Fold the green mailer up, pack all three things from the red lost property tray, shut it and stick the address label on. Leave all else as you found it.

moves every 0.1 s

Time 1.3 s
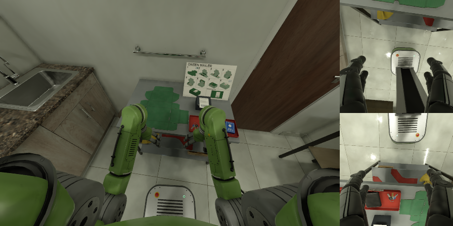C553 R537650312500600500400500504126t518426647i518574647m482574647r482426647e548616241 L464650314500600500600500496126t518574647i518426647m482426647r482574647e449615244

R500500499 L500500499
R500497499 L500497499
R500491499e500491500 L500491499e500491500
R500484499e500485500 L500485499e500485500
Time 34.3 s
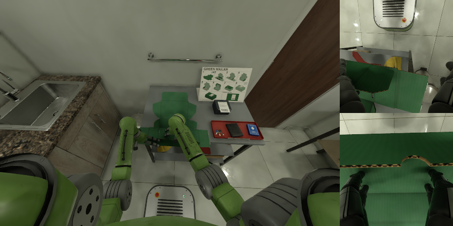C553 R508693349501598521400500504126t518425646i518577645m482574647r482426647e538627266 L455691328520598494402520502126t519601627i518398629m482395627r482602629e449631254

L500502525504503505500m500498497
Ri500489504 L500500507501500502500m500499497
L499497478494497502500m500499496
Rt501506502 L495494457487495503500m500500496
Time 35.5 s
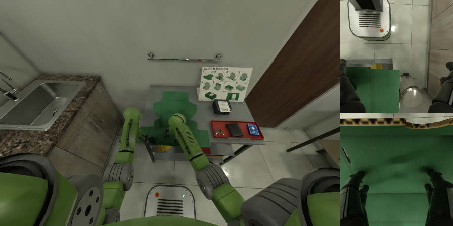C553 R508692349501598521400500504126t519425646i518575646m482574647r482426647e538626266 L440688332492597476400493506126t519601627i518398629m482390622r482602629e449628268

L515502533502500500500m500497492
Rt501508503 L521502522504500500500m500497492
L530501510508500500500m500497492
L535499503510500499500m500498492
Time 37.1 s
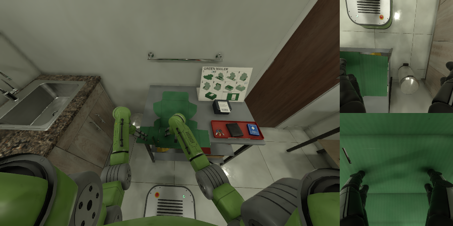C553 R508692349501598521400500504126t518425646i518575646m482574647r482426647e538626265 L428686336500600492400500501126t519601627i518397628m482402633r482602629e446629267

L446503479509492490500
L448510480507490491500
Ri500486505 L458522484503490490500
Rt501511504i500485505 L475538488498491488500
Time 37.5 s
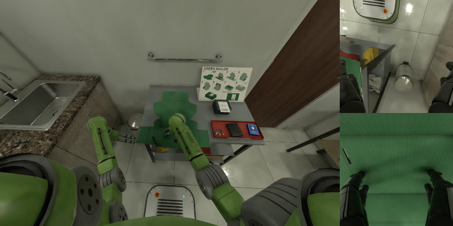C553 R508692349501598521400500504126t518425646i518575646m482574647r482426647e538626266 L409692329516599501402516489126t519601627i518397628m482402633r482602629e440632263

L494549493496494488500i500501500
L508552496496497492500
L518542498
Rt501511504 L526523498499500500500
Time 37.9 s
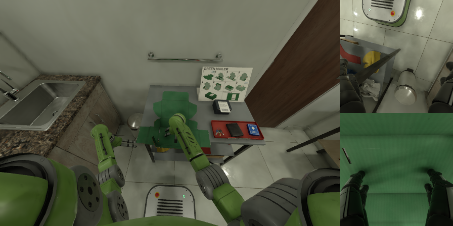C553 R508692349501598521400500504126t518425646i518575646m482574647r482426647e538626265 L413711327527596497405526484126t519601627i518400630m482402633r482602629e437635265

Rt501512504 L525497499
L516473499e509498490
Ri500484505 L509458500e506494493
Ri500484504 L509453500m500495495
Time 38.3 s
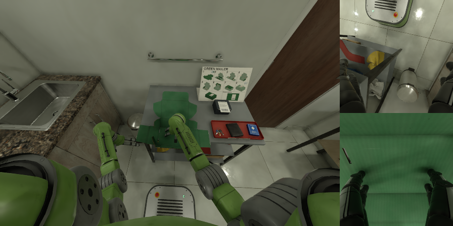C553 R508693349501598521400500504126t518425647i518575646m482574647r482426647e538627266 L419700327526597498405525484126t519601627i518400630m482402633r482602629e440636262

L514454501500501499500m500495494
L519457503500502499500m500494492
Rt501513503i500484505 L525460506500505499500m500494491
L530464509500509499500m500493490
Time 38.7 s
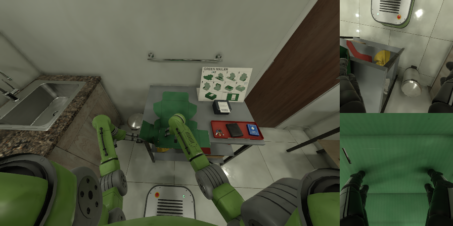C553 R508693349501598521400500504126t518425646i518575646m482574647r482426647e538626266 L427683328525597498404525488126t519601627i518400630m482401633r482602629e443630260

L535469511501511499500m500491487
Ri500483506 L539474513503511499500m500489485
L542481512504509499500m500488483
Rt502513504 L545489507503507499500m500490484
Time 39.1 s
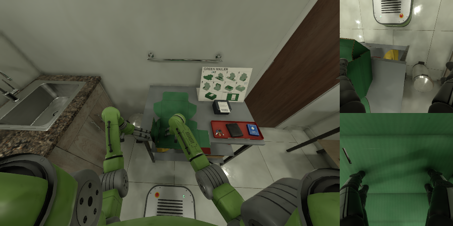C553 R508693349501598521400500504126t518426646i518575646m482574647r482426647e538626266 L442674333525597498403525503126t519601627i518400630m482393625r482602629e445626261

L547495503502504499500m500493487
Ri500482506 L548500499501502499500m500496490
Rt501513505 L538501498m500497492
L520502498m500497492
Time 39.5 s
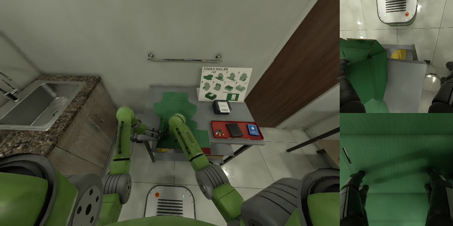C553 R508693349501598521400500504126t519426646i518575647m482574647r482426647e538626266 L459674333525597499403525506126t519601627i518400630m482390621r482602629e449626258

Ri500482505 L492500501m500497492
L464497503m500498492
Ri500482505 L446500503m500498493
Re501503497 L440510501m500499493e488506511
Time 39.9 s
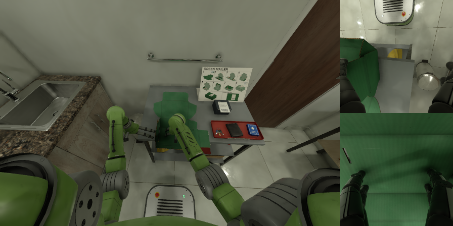C553 R508693349501598521400500504126t519426647i518574647m482574647r482426647e538626266 L444674334526596499404526506126t519601627i518400630m482389620r482602629e446625260

Ri500482505 L442520499m500499493
L445525497m500499493
Rt501512504i500482505 L445520499503500504500m500505504
L441506502508499508500m500508507
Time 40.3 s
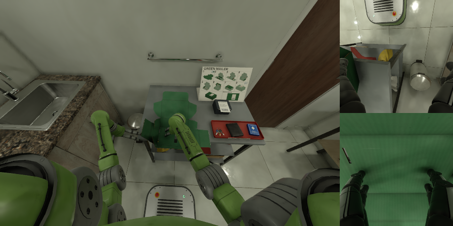C553 R508692349501598521400500504126t519425647i518574647m482574647r482426647e538625265 L421681333525597501403525507126t519601627i518400630m482393624r482602629e441629264

L451496503509499509500m500507506
L474495501m500503502
L493498500502500503500m500499498
Lm500497497
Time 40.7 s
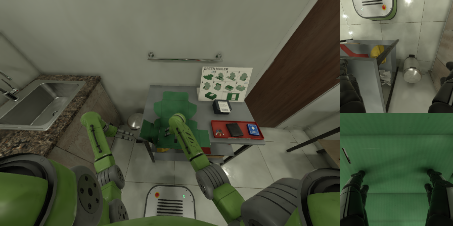C553 R508692349501598521400500504126t519425647i518574647m482574647r482426647e538625266 L411680334518598508402518508126t519601627i518400630m482401633r482602629e439630264

hold
R502504497t500505500i500489502m500506497r500495497 L506493505500500501500t500494505i500507504m500503500r500493504
R502491498t500497496i500496499m500511493r500489493 L515479513501500502500t500488510i500512508m500509504r500487508
R502477493t500486489i500507493m500516489r500484489 L522467519502500502500t500488510i500513508m500510504r500487508
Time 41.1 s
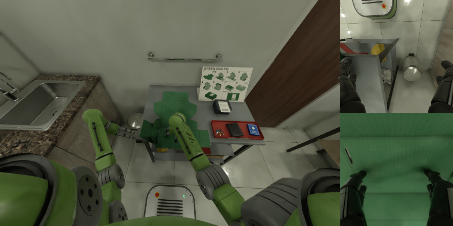C553 R508690348501598520400500504126t519425645i518568647m482581642r482419643e538625265 L414675337516598509402516508126t519592634i518408635m482408636r482593635e439629264

R502464482t500476484i500524487m500518488r500482488 L524462520503500502500t500488509i500511507m500507503r500488508
R509462476500500499500t500477485i500531484m500519488r500481488 L523461520t500489508i500510507m500509506r500488508
R520463483498501498500t500486490i500523487 L523462519502500501500t500489507i500511507m500511507r500489507
R533466493496502498500i500512492 L518471515502500501500t500490505i500510506m500511507r500490506
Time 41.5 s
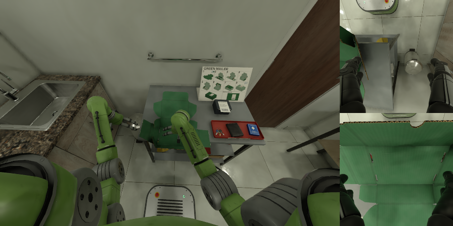C553 R513675341503598520400502505126t519400628i518599631m482601629r482398629e541621259 L423659346514598512401513508126t519578644i518421644m482419642r482579644e440622269

R545469498495502498500 L510485509t500498501i500506503m500505503r500496503
R553476498496501497500 L515493507501500500500t500501500i500503502m500504502r500496502
R557483497496501497500 L533490511502500501500t500501500m500504502
R559491497497501496500 L550487512503500502500t500497502i500501501
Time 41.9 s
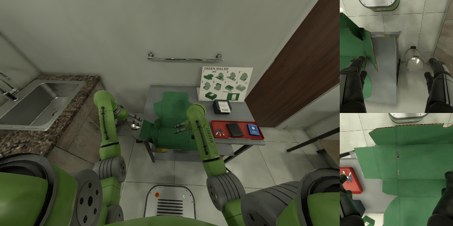C553 R535667340506599514400505507126t519399627i518600630m482602629r482397629e545617257 L433655350513598514401512508126t519577645i518425646m482425645r482574646e442620270

R561496500498501495500 L557488509503500502500t500496501i500507503m500504502r500493503
R561499505499501495500 L559494503503499503500t500498501i500501500m500501501r500500501
R560499510499500495500 L559500497503499505500r500501500
R560499513499500495500 L560505493503499506500
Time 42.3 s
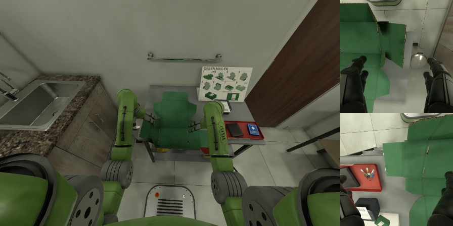C553 R559666344512599512401511507126t519399627i518600630m482602629r482397629e548618259 L456653351506598518400505507126t519574647i518427647m482426647r482573647e449620269

R560499515499501494500 L559508492503499506500
R551501522 L558511492502499504500
R535504535500500497500 L556516492501500502500
R522507546 L553522493
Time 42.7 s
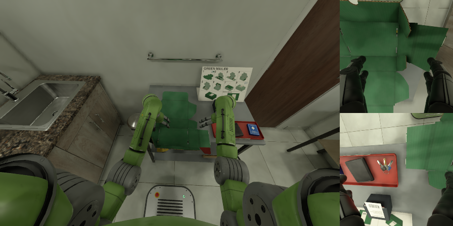C553 R577668355516598510401515508126t519399627i518600630m482602629r482397629e553617271 L480659349499598520400498506126t519574647i518426647m482426647r482574647e456622267

R515510550 L549530495
R511514548 L542536497
R508518544 L535542499
R504521534 L525548501
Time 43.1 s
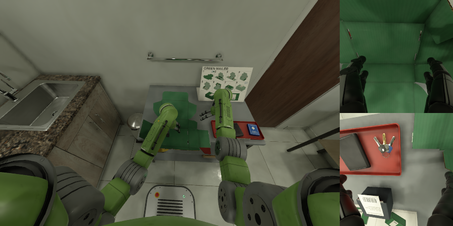C553 R581674373516598509402516508126t519399627i518600630m482602629r482397629e557613289 L496674348499598520400498506126t519574647i518426647m482426647r482574647e461625267

R500523522 L516553502
R489525510 L508551501
R472528503 L502544500
R467523491 L498530500
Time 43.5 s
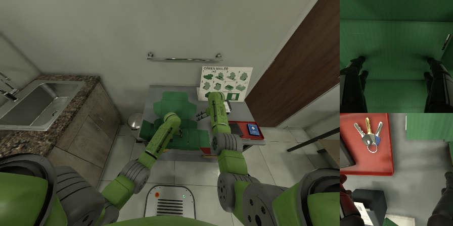C553 R575685378516598510402516508126t519399627i518600630m482602629r482397629e555614295 L500692349500598521400499506126t519575646i518423645m482426647r482574647e462631269

R477510475e489520474 L497515499
R489501464e495514479 L495514497t500498501e499511499
R492500460i500503498 Li500504502
R490500460 Lt500497501i500505502
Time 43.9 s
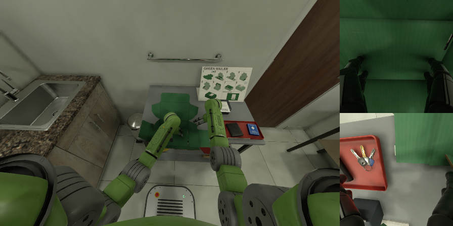C553 R570686364517598511402516508126t519399627i518602629m482602629r482397629e552620284 L501692350501598521400499506126t518576646i518423645m482426647r482574647e463632270

R488500459 Li500506503
R486499465i500501499
R482500474 Lt501496502i500507503
R474500485
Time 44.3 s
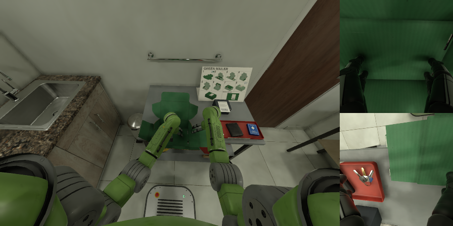C553 R564686352517598512402516508126t519399627i518602629m482602629r482397629e549623269 L501692351501598521400500506126t518576646i518423645m482426647r482574647e463632271

R466499493i500502498 Lt501495502i500508503
R469499498i500501499 Li500508504
R482500500m500502498 Lt501494502i500509504
R505500498i500499500
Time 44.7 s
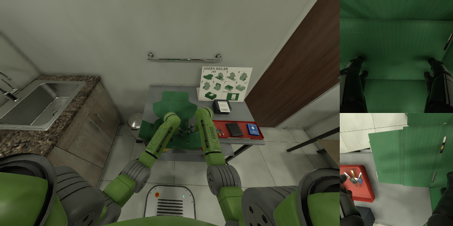C553 R554686350517598511402516508126t519399627i518602628m482601630r482397629e547623266 L501692351501598521400499506126t518576646i518423646m482426647r482574647e463632271

R530498494i500499500m500503497 L496514497i500510504
R535497492i500501500 Lt501494503i500511504
R521498495i500503498 Li500512504
Rm500501499 Lt501493503i500512504
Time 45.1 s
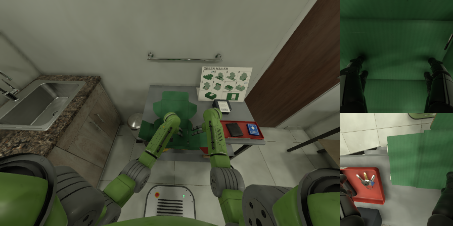C553 R565685348516598511401515508126t519399627i518602629m482602629r482397629e549623264 L501692351501598521400500506126t518576646i518424646m482426647r482574647e463632271

Lt501492503i500512504
Li500513504
Rm500501499 Lt501491503
Li500514505
R499501502 Lt501490503
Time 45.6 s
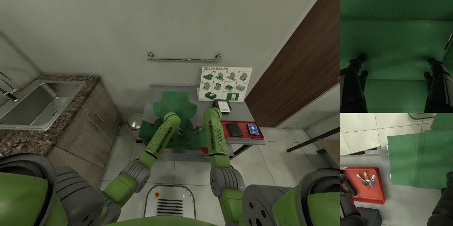C553 R565685348517598511402516508126t519399627i518602629m482601629r482397629e549623264 L501692351501598521400499506126t518576646i518423645m482426647r482574647e463632271

R499501503 Li500515506
hold
Lt501489503i500516506
R500500500 Li500517506
hold
Li500518506
Lt501488504i500519506
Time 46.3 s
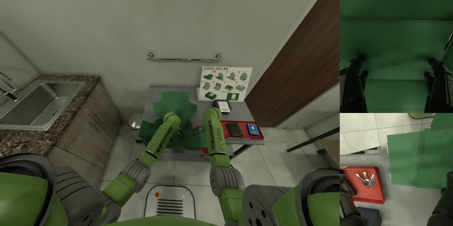C553 R565685348517598511402516508126t519399627i518602629m482601629r482397629e549623265 L501692351501598521400500506126t518576645i518423646m482426647r482574647e463632271

R502500500499500500500
R516499493494500501500 Lt501487505i500520506
R533499484488500502500 Li500521506
R538498476483500502500
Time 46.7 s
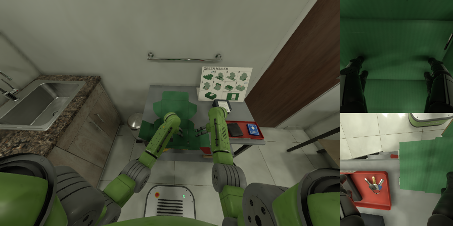C553 R573685344515599500401515506126t519399627i518602628m482601629r482397629e551622267 L501692351501598521400500506126t518576646i518423646m482426647r482574647e463632271

R531499469481500502500 Lt501486505i500522506
R516500460485500502500
R504501453490500501500 Lt501485505i500522506
R497502448493500500500 Lt501484505i500523506
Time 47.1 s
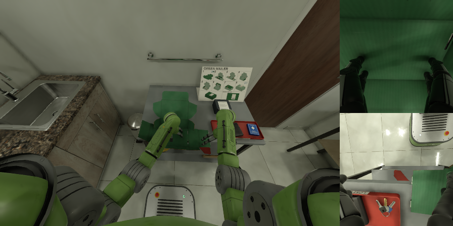C553 R579685326513598483401513503126t519399627i518602628m482601629r482397629e553619264 L501692350501598520400500506126t519576646i518424646m482426647r482574647e463632270

R495502448494501500500
R495503454494501500500 Lt501483505
R494504463494500500500 Li500524507
R499500501500500500500 L500501501500500500500t501483505
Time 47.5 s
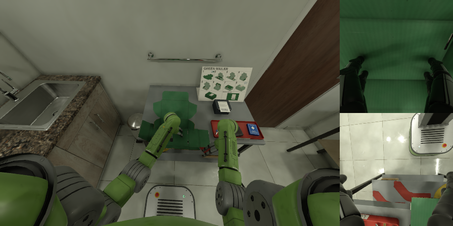C553 R578686309513596476401514502126t519399627i518602628m482601629r482397629e550619251 L501692351501598521400499506126t518575646i518424646m482426647r482574647e463632271

Lt501483505i500525507
R502498513 L499503502
Lt500494501i500513503
Lt499496501i500510503
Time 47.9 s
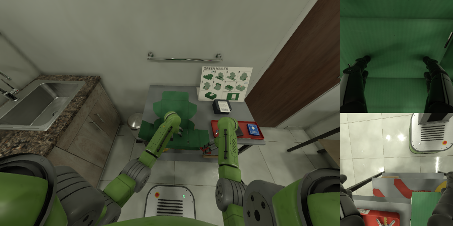C553 R579685313512597479401513503126t519399627i518602628m482601629r482397629e551619253 L501691351501598520400500507113t520565649i518436650m482426647r482574647e463632271

Lt499498500i500508502
R497502491494500500500 L495510499t499500500i500506502
R495504479484500501500e502498510 L493517498t499501500i500504501
R484505479484500501500e500499509 L493520497501499501500t499503499i500502500
